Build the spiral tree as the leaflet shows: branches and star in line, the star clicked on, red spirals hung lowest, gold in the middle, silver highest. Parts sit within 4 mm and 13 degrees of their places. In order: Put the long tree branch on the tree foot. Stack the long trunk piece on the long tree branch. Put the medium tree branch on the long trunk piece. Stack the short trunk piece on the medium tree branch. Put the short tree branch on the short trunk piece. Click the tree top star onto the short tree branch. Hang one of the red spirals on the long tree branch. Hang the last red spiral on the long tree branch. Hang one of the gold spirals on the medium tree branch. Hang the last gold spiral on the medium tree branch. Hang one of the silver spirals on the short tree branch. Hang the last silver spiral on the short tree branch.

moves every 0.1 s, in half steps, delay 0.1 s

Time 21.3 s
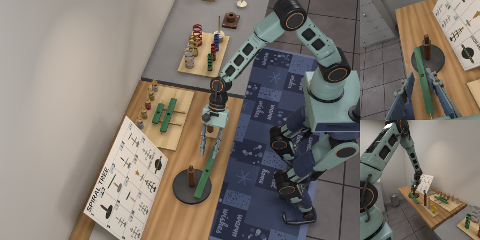C553 R506880492480583447405498532035e570756551

R501548503
R502526501
hold
hold
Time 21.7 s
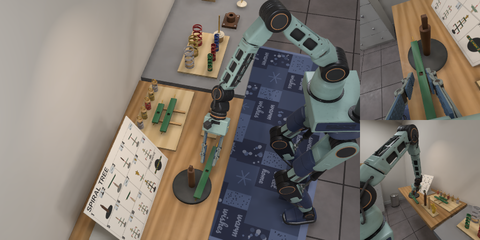C553 R506889492479581445406498533035e565761555

hold
R498514499
R498528499
R500538500499500502500
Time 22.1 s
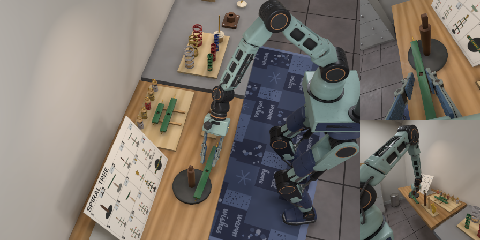C553 R506891492479581445406498534035e563763556

R500542500
R499538502
R497528501
R500514500
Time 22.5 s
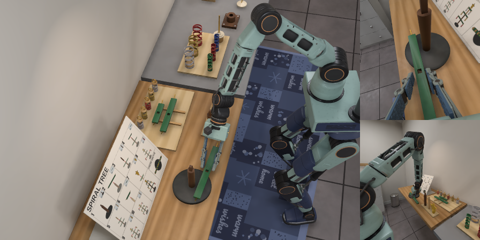C553 R506900492478581445406497533035e557770561

R500504500
hold
hold
R500500500500500500465
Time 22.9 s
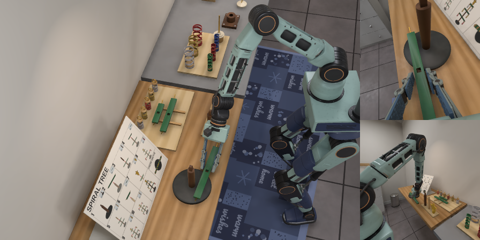C553 R506901492478581445406497533035e557771562

hold
hold
hold
hold
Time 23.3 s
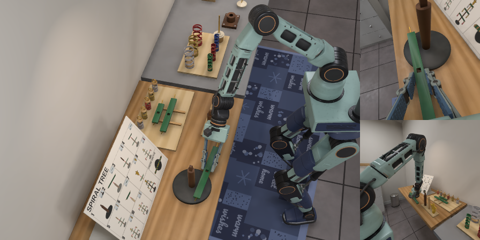C553 R506901492478581445406497533027e557771562

hold
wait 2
R502486501
R506468502
R517452505503498499500
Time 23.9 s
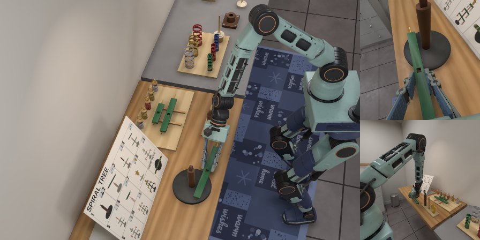C553 R506899492478581445406497534027e559767561

R528442507503498497500
R529422507504496495500
R526406510506494496500
R510396508507494494500
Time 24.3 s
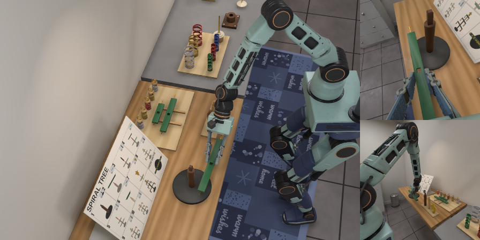C553 R511884494480582447405498532027e574753552

R493394506507494494500
R475406503507494494500
R461416500506494496500
R462440498503496497500
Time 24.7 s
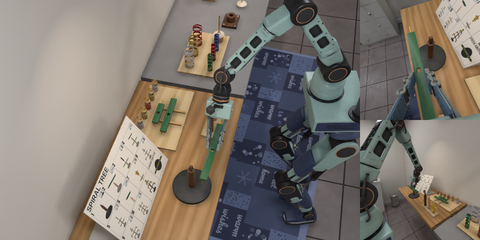C553 R509862495486586450404500528027e585746547

R468458498
R484480498500500500500
hold
hold
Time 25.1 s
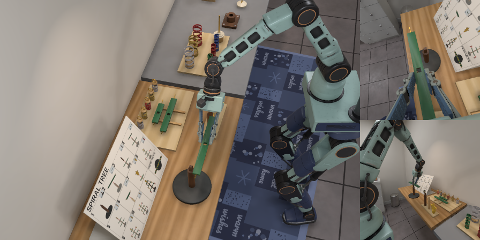C553 R503854495487586451404501526027e584747546

hold
R493506484500502500500
R488512465500506500500
R485516451500508500500
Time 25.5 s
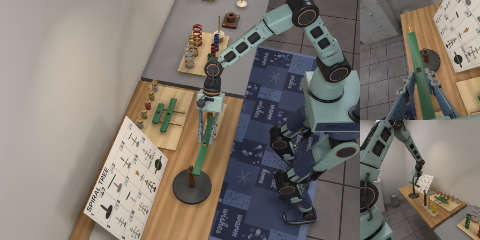C553 R502855492487586451404501527027e583748544

R484518447500508500500
R485516451500506500500
R488512461499506502500
R492506477499504502500
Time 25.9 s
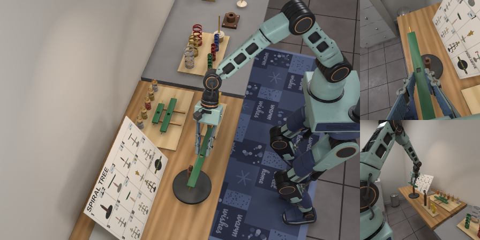C553 R499859481485587453405501532027e580751538

hold
hold
hold
hold
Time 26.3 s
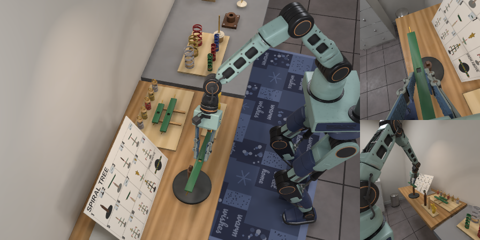C553 R498859480484587453406501534027e579751538

hold
hold
R486500497500502500500
R471502491
R464506488500502500500
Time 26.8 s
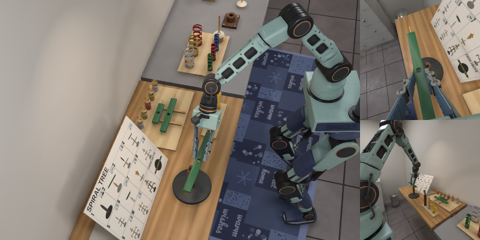C553 R495859479483587453406501534027e577753537

R463508490500502500500
R472512493
R486516497
R498518499
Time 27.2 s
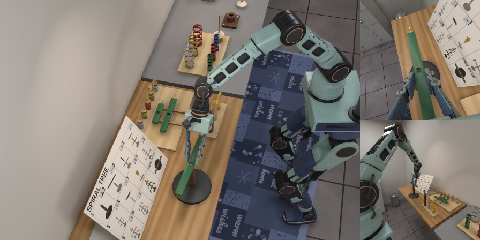C553 R489862477483587453406501535027e573757535

R500516500
R500510500
hold
hold
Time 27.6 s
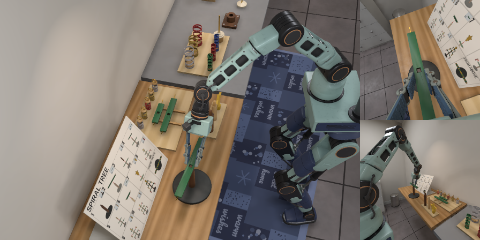C553 R489865477483587453406501535027e572758535

R500510500
R500522500
R500526500500502500500
R500522500
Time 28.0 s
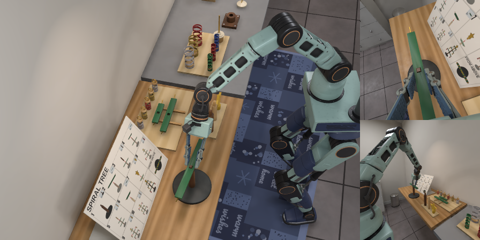C553 R489868477483587453407501536027e570759535

R500512500
hold
hold
R498500499500498500500
R498500499500494500500
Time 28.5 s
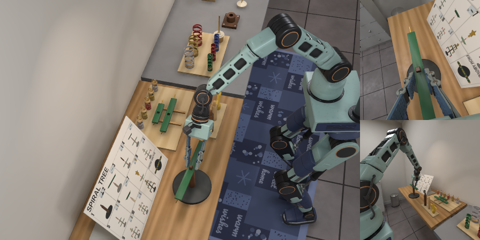C553 R489870477483587453407501536027e570760535

hold
hold
R500500500500500500514
hold
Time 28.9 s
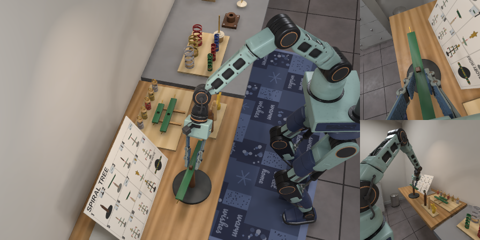C553 R489870477484587453406501534027e569760535

hold
hold
R500498500
R500482500
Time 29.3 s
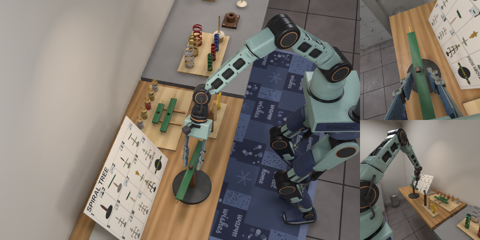C553 R489870477484587453406501533041e569760535

R499464502
R503448508
R509442521500502500500
R518446552500506500500
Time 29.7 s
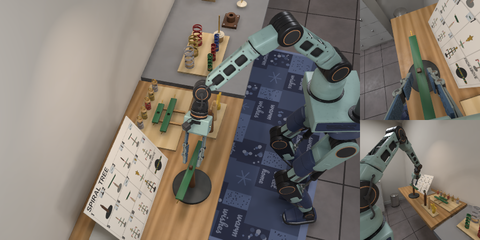C553 R490861478484587453406501534041e574755536

R529456585500508500500
R536470600500508500500
R538486605500510500500
R539498608500510500500
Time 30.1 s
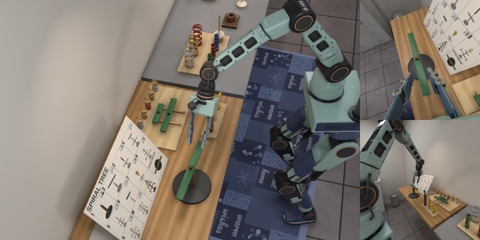C553 R496853497480586454408500540041e586746546

R539504610500510500500
R539510608501510498500
R539518608501510498500
R537524607500508500500
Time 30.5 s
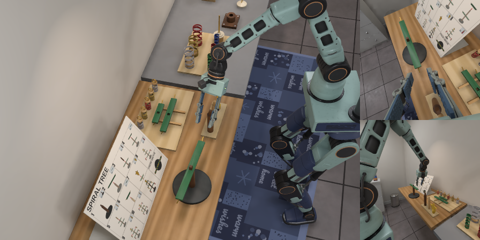C553 R505854521476586455412500547041e594741554

R537528607500510500500
R536534600501510498500
R531540585501506498500
R522542560501504498500
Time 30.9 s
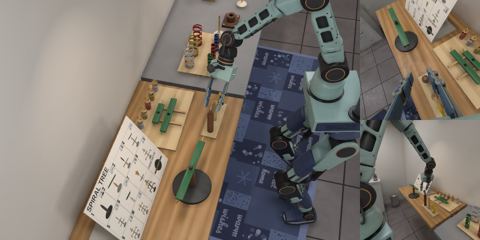C553 R513860543472586456415500553041e595741560

R513538533
R506522513
hold
hold
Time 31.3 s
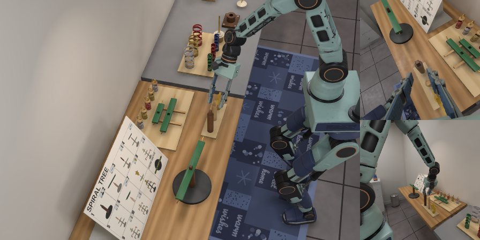C553 R516867550472586457416500554041e592742562

hold
R495514491
R491526484e479510509
R487534478
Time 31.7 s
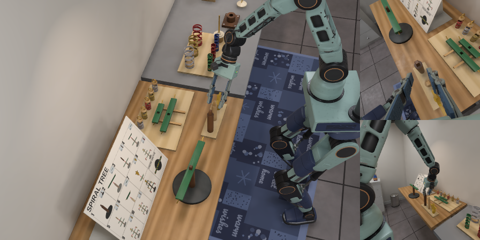C553 R515869549472586457416500554041e590743563

R485538477
R486538475
R487534478
R490528483
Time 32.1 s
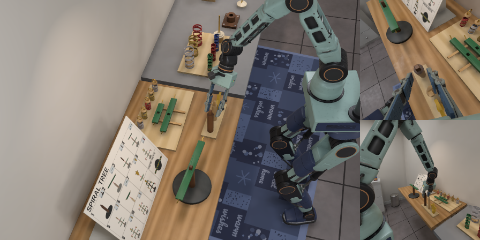C553 R512877544473586457416500554041e583747563

R492522488
R496512494
R499502497
hold
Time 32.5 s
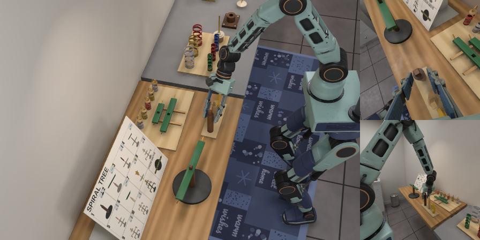C553 R511881541472586457416500554041e580749564

hold
R500500500500500500460
hold
hold
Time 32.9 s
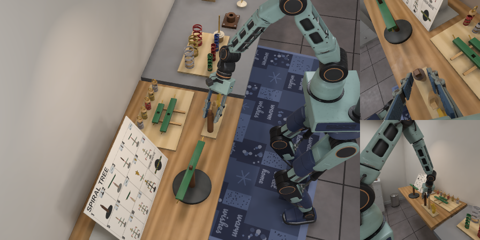C553 R511881541472586457416500554034e580749564

hold
hold
hold
hold
